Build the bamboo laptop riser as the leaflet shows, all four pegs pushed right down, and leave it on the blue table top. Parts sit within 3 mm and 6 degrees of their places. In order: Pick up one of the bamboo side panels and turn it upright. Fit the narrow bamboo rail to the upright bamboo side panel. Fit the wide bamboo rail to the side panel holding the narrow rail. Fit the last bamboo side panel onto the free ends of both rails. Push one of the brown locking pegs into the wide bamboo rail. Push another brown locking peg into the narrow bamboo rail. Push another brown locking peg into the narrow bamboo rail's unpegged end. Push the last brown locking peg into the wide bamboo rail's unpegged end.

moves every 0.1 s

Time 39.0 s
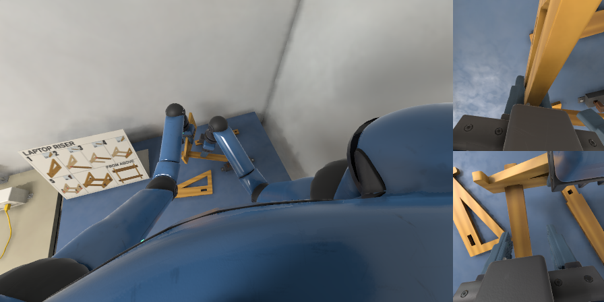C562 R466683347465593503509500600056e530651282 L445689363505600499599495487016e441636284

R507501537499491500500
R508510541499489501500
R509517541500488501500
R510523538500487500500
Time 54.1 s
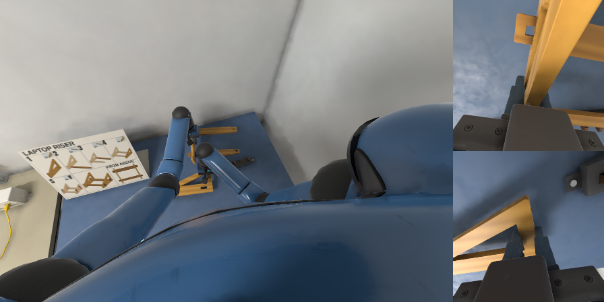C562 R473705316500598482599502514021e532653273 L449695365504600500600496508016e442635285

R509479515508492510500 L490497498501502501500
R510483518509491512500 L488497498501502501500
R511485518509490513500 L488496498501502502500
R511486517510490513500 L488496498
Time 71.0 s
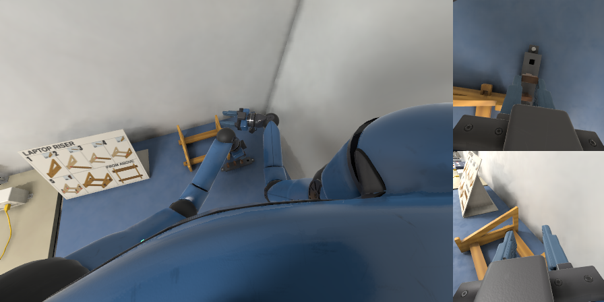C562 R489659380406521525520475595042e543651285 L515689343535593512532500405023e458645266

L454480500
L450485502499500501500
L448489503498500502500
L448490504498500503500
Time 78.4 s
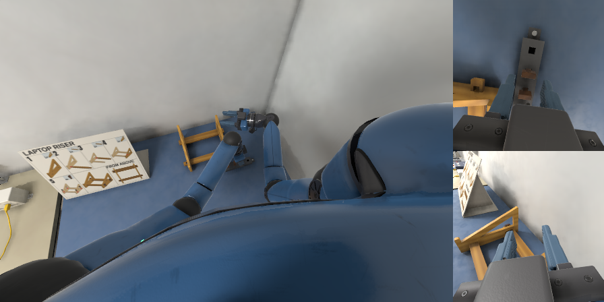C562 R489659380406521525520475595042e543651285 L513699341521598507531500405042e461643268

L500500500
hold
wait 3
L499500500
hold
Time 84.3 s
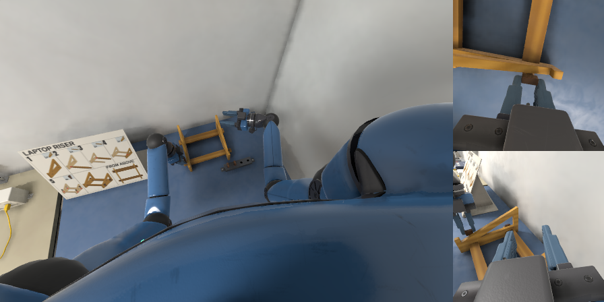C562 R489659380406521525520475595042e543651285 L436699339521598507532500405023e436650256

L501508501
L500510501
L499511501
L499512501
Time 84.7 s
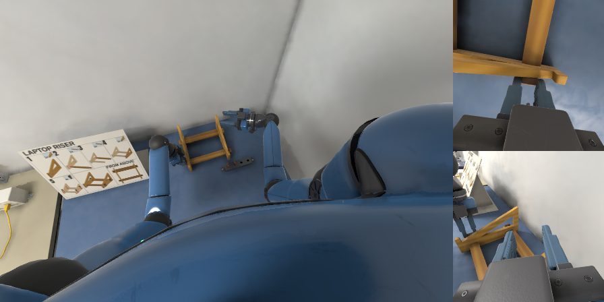C562 R489659380406521525520475595042e543651285 L437704339521598507532500405023e436650256

L500509500
L500506500
L500503500
hold
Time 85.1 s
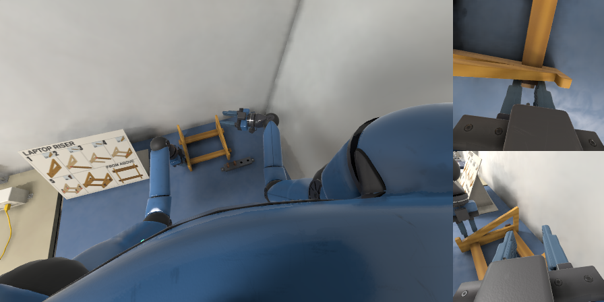C562 R489659380406521525520475595042e543651285 L436706340521598507532500405023e436650256

hold
hold
L500502500499500500519
hold
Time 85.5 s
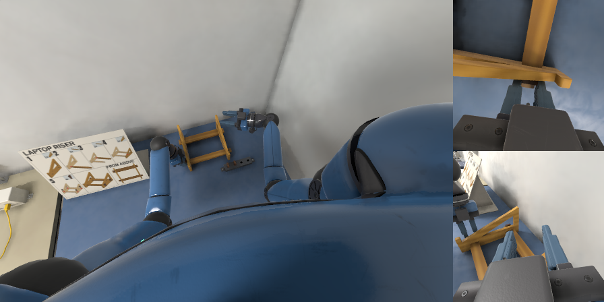C562 R489659380406521525520475595042e543651285 L436706340521598507532500405023e436650257

hold
hold
hold
hold
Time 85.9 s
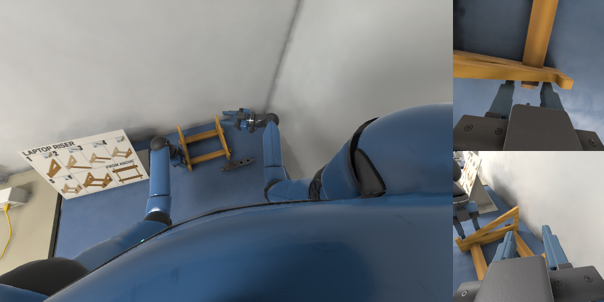C562 R489659380406521525520475595042e543651285 L437707340521598507532500405042e436650257

L499497499
L496494498
L493490497
R500501499500500499500 L490486497
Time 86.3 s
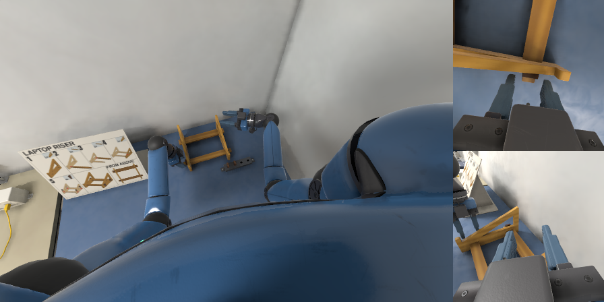C562 R489659380406521525520475595042e543651285 L434703339521598507532500405042e435650256

R502504496499499497500 L490486497
R504508491499498493500 L492488497
R505513486499497489500 L495492498
R507516481498496485500
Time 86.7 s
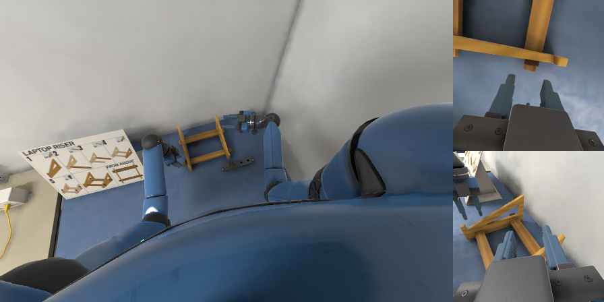C562 R491663376408531522515475596042e543652283 L431699338521598507532500405042e435650256

R508517479497495483500
R509518479498495483500
R509519479498495483500
R509518480497495483500
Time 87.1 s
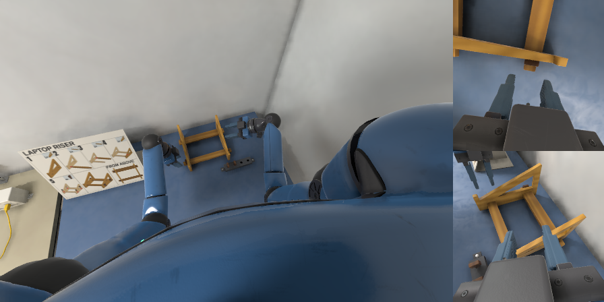C562 R495671367417554515501476597042e542653279 L431699338521598507532500405042e435650256

R510518480497495483500
R510518479498495483500
R510518479498495484500
R511518479497495483500
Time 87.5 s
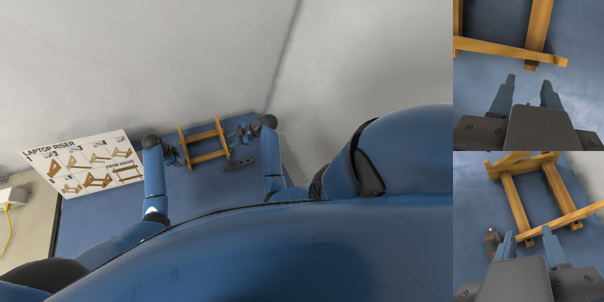C562 R500680356436576506487482597042e542653276 L431699338521598507532500405042e435650256

R511518479497495483500
R511517479498495483500
R511518479498495483500
R511519479497495483500
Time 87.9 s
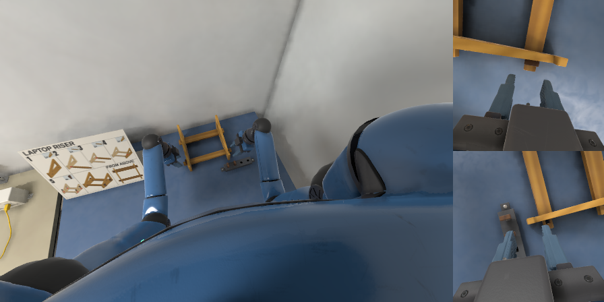C562 R504687348455589499477489597042e541654271 L431699338521598507532500405042e435650256

R510520481497496484500
R509522482498496485500
R507521486499496488500
R504516491499498493500
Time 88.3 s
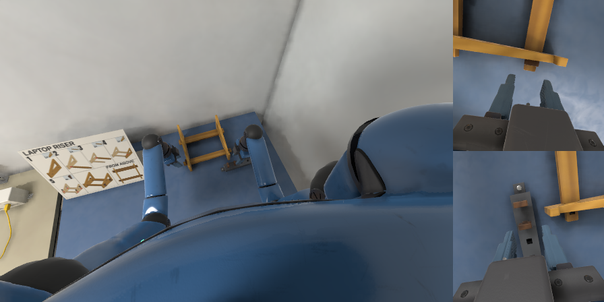C562 R508697340477597494469498595042e541654268 L431699338521598507532500405042e435650256

R502510495499499496500
R501504498
hold
R500500500
hold
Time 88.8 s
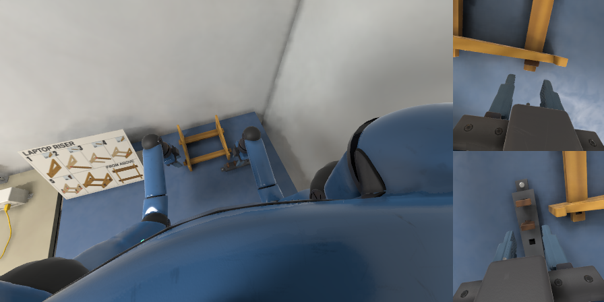C562 R509699339479598493469500595042e541654267 L431699338521598507532500405042e435650256

hold
R500504500
R500509500500499500500
R500513500
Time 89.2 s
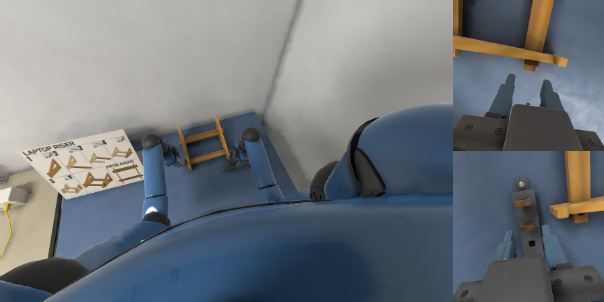C562 R509702339479598493468500595042e541654267 L431699338521598507532500405042e435650256

R500513500
R500511500
R500507500
R500503500
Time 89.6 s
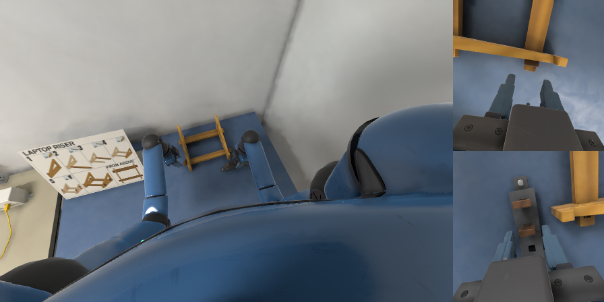C562 R509706339479598493468500595042e542654266 L431699338521598507532500405042e435650256

hold
R500500500
R500500500500500500460
R500500500500500500460
R500499500500500500460
hold
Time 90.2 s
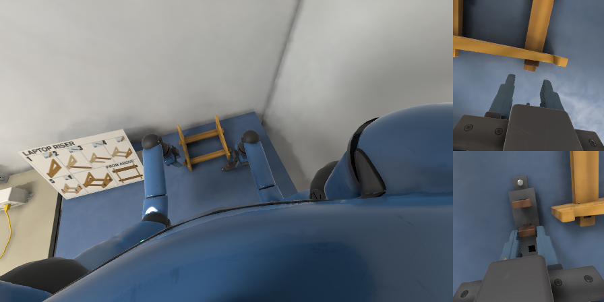C562 R509706339479598493468500595027e542654266 L431699338521598507532500405042e435650256

R500500500500500500473
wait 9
R500497500
R500492500
R500486500
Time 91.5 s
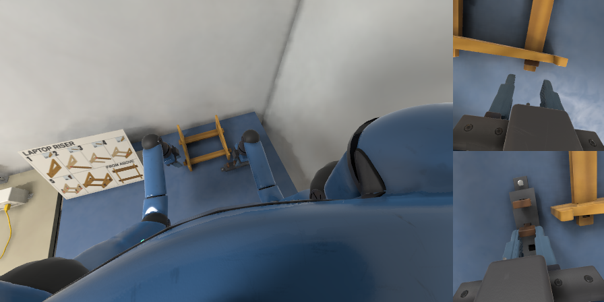C562 R509705339479598493468500595023e541654266 L431699338521598507532500405042e435650256

R500481501
R500479505
R501481511
R502488523
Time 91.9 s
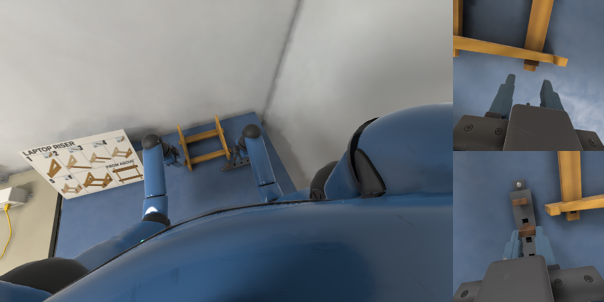C562 R509697341479598493468500595023e541654270 L431699338521598507532500405042e435650256

R501495533500500499500
R495501537
R490506536500501500500
R485507527
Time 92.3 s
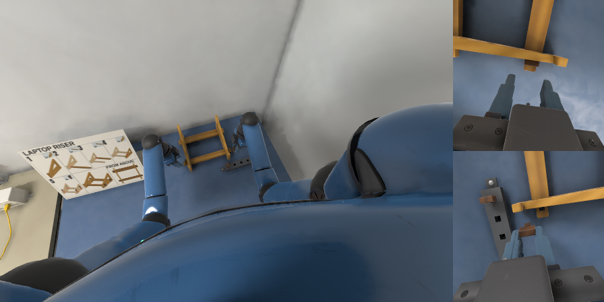C562 R507696357480598493468501595023e537651285 L431699338521598507532500405042e435650256

R483506515501500501500
R487504505
R492501500
hold
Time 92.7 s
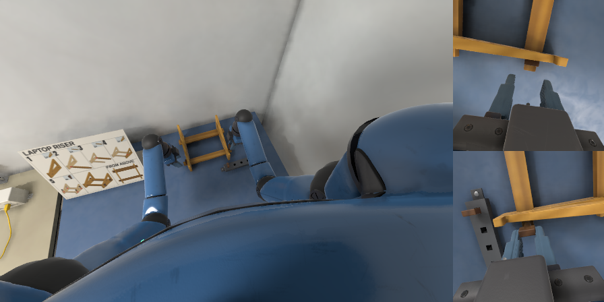C562 R501698361479598493468500595023e535650289 L431699338521598507532500405042e435650256

hold
hold
R498501499
R496502498
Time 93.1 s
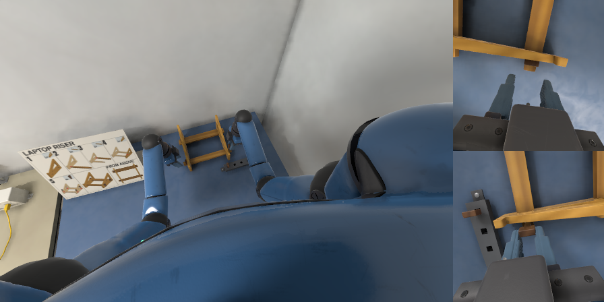C562 R501699361479598493468500595023e535650288 L431699338521598507532499405042e435650256

R497503498
R498505499
R499508500
R500510500
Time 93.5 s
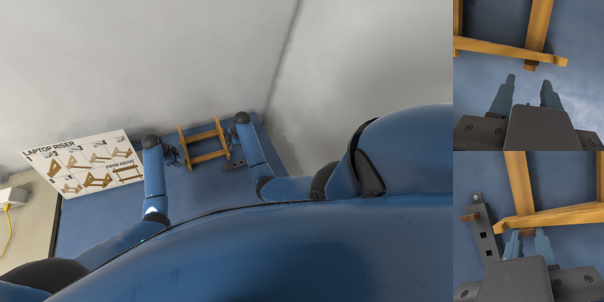C562 R500701361479598493468500595023e535650288 L431699338521598507532500405042e435650256

R500511500
R500511500
R500509500
R501506500
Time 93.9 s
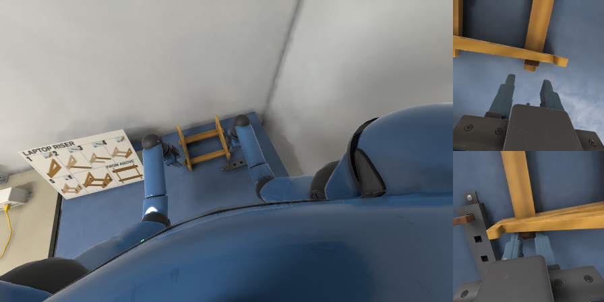C562 R500706361479598493468500595023e535650288 L431699338521598507532500405042e435650256

hold
R500501500
hold
hold
R500501500500500500519
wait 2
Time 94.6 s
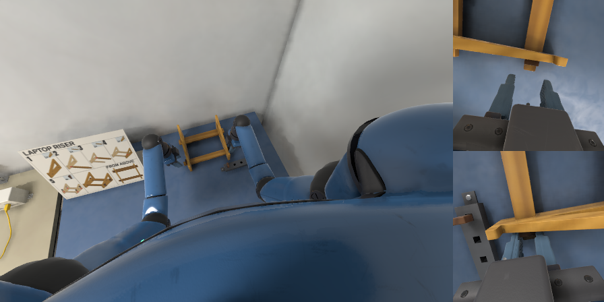C562 R500706361479598493468500595023e535650288 L431699338521598507532500405042e435650256

hold
hold
R500500500
R501498500
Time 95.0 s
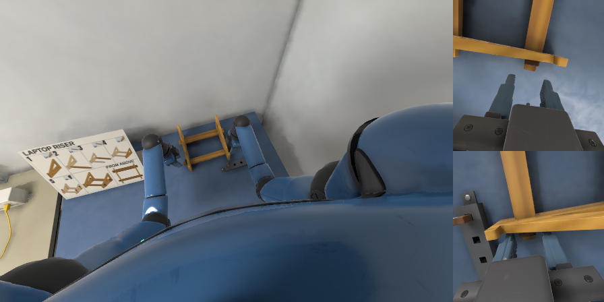C562 R500707361479598493468500595042e535650288 L431699338521598507532499405042e435650256

R504494501
R507489501
R510484501
R512479495499501501500
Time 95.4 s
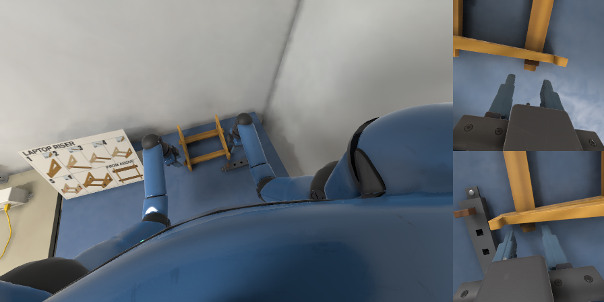C562 R503702361479598493468500595042e536650288 L431699338521598507532500405042e435650256

R511477484499501503500
R505480471499500505500
R497486460498500506500
R491495457498500506500
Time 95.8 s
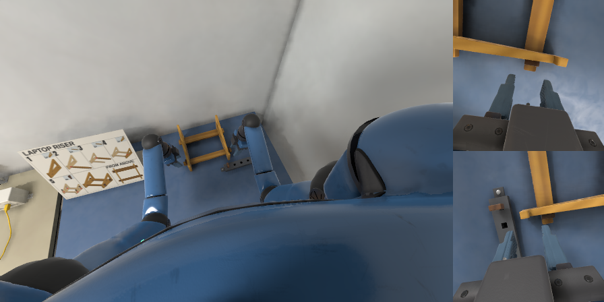C562 R505694350472596492469499595042e539653278 L431699338521598507532499405042e435650256

R486507461497499506500
R486514471497499505500
R490514484498499504500
R495510493
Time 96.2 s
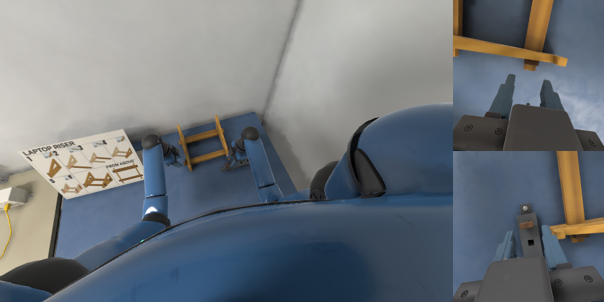C562 R500698337466593489468500595042e541654267 L431699338521598507532500405042e435650256

hold
R499501499
hold
hold
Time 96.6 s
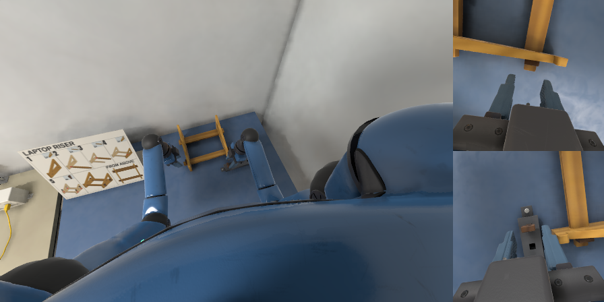C562 R499699336465593488468500595042e541654267 L431699338521598507532500405042e435650256

R500504500
R500509500
R501512500
R501512500
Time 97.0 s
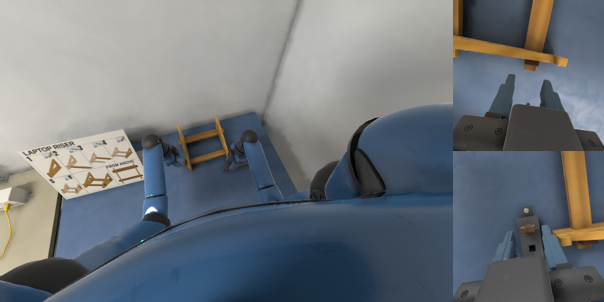C562 R499702336465593488468500595042e541654266 L431699338521598507532500405042e435650256

R500510500
R500507499
R500504500
hold
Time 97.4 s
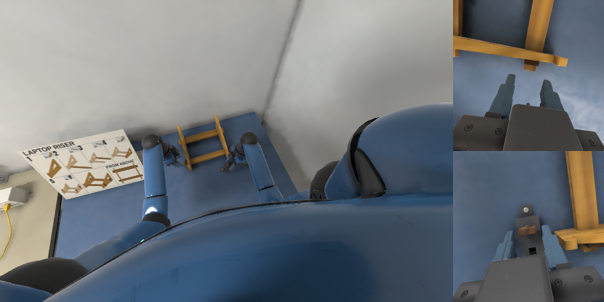C562 R499706336465593488468500595042e542654266 L431699338521598507532500405042e435650256

hold
R500499500500500500460
R500499499500500500460
R500500499500500500460
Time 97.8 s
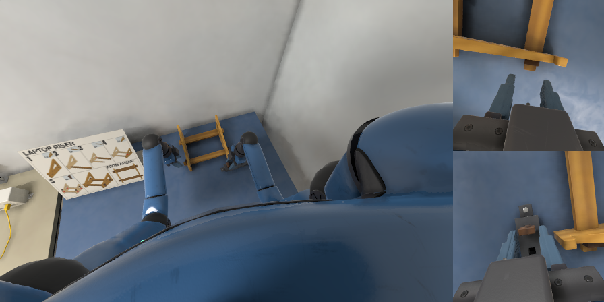C562 R499706336465593488468500595026e542654266 L431699338521598507532500405042e435650256

R500500500500500500467
hold
hold
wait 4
R500495500
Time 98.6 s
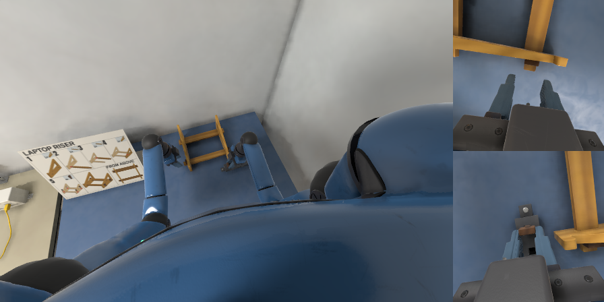C562 R499706336465593488468500595023e542654266 L431699338521598507532500405042e435650256

R500490500
R500483500
R501476501
R503470506
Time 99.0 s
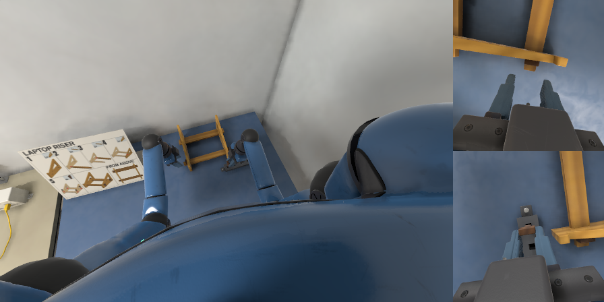C562 R499699337465593489468500595023e541654267 L431699338521598507532500405042e435650256

R505467514
R508469526
R510474537500500500500
R509484545
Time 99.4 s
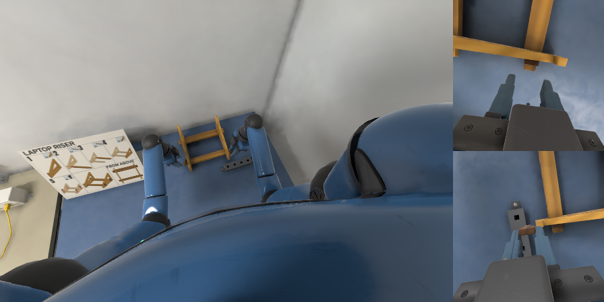C562 R503685348465593489468500595023e539653279 L431699338521598507532500405042e435650256

R505494550
R501503552
R497510552
R493514550
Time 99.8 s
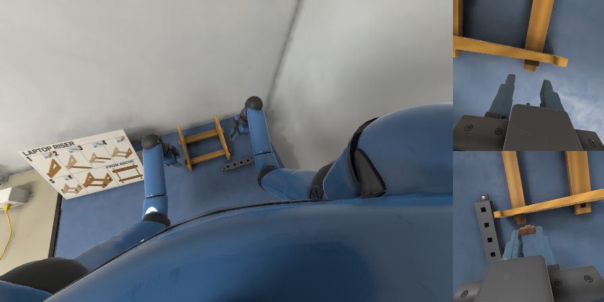C562 R503686370465593488468501595023e536646300 L431699338521598507532500405042e435650256

R490516549
R486518546
R482518542501501500500
R479516531
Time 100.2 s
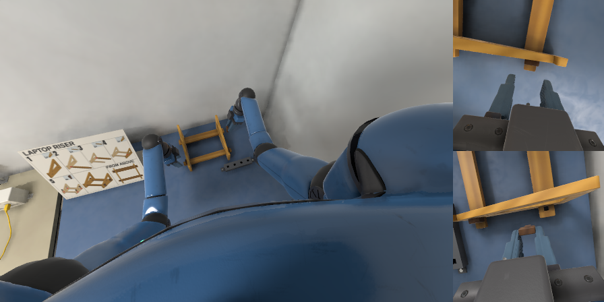C562 R497694390465593487468501595023e532634319 L431699338521598507532500405042e435650256

R478514519501501499500
R482509508
R489504501
R494502499
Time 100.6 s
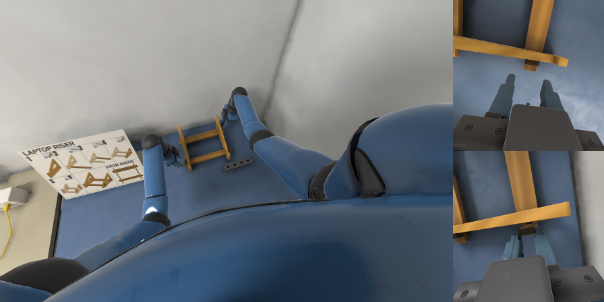C562 R490698396465593488469500595023e528628326 L431699338521598507532499405042e435650256

hold
hold
hold
R498501499
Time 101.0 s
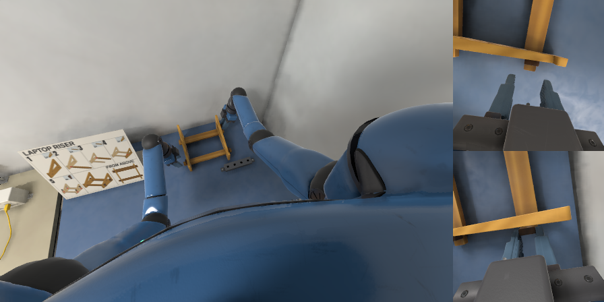C562 R489698396465593489469500595023e528628326 L431699338521598507532500405042e435650256

R497502499
R497503499500499501500
R498505500
R499508500
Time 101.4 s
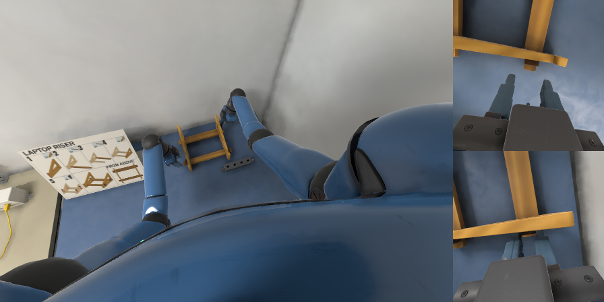C562 R488700396465593488468500595023e527627327 L431699338521598507532500405042e435650256

R500511500
R500512500
R500511500
R500509500
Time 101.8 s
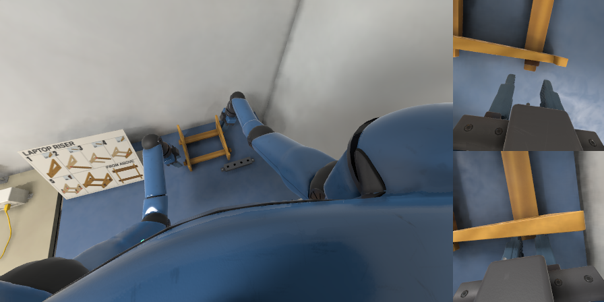C562 R488705395464593488468500595023e527625329 L431699338521598507532500405042e435650256

R500506500
hold
hold
hold
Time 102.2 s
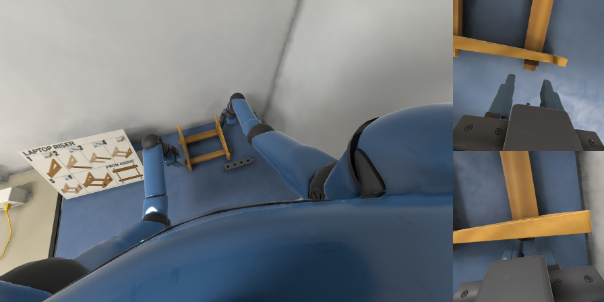C562 R488706396464593488468500595023e526624330 L431699338521598507532500405042e435650256

R501502499500500499519
hold
hold
hold
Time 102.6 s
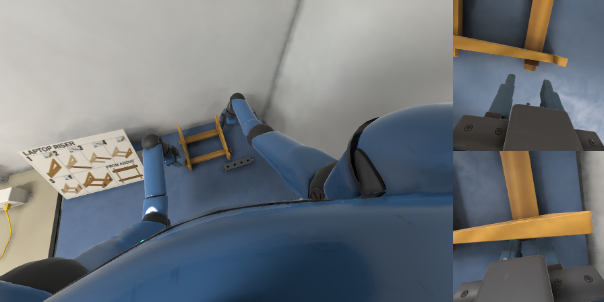C562 R488707395465593488468500595034e526624330 L431699338521598507532500405042e435650256

R500501500
hold
hold
R502496500
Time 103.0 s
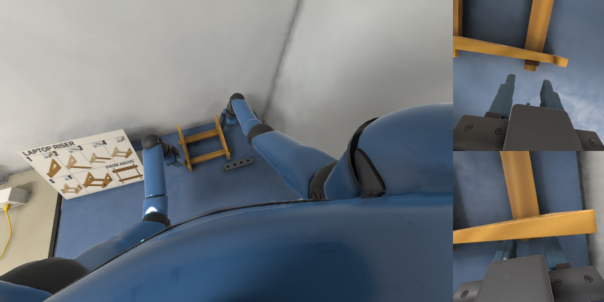C562 R488707395465593488468500595042e526624330 L431699338521598507532499405042e435650256

R505492501
R509488503
R513484504
R516479505
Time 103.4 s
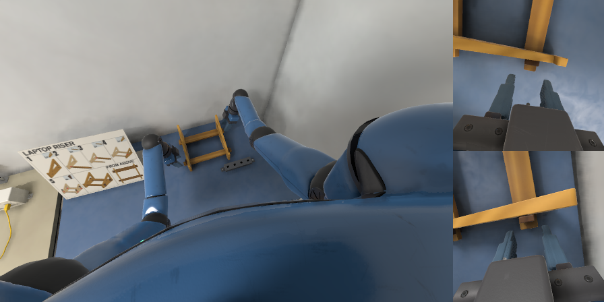C562 R493700397465593488468500595042e528626328 L431699338521598507532500405042e435650256

R519476506
R522475507
R524474508
R524473509
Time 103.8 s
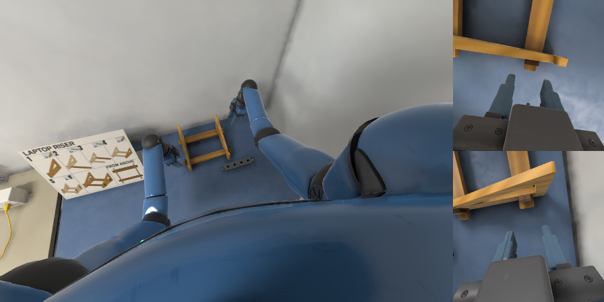C562 R501691400465593489468500595042e533627328 L431699338521598507532500405042e435650256

R522475508
R516482505
R510488503
R505494502
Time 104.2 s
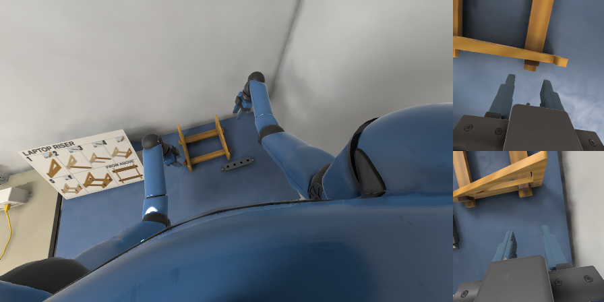C562 R509682403465593488468500595042e536625330 L431699338521598507532500405042e435650256

hold
hold
hold
hold
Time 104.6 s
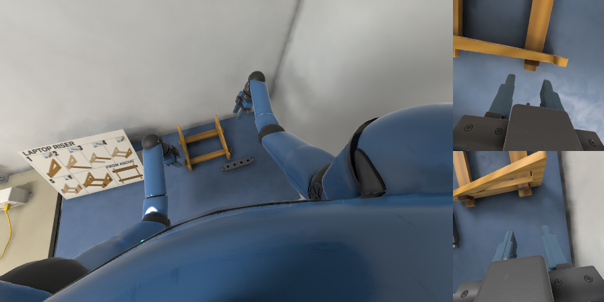C562 R509682403465593488468500595042e537625330 L431699338521598507532500405042e435650256

hold
hold
hold
hold
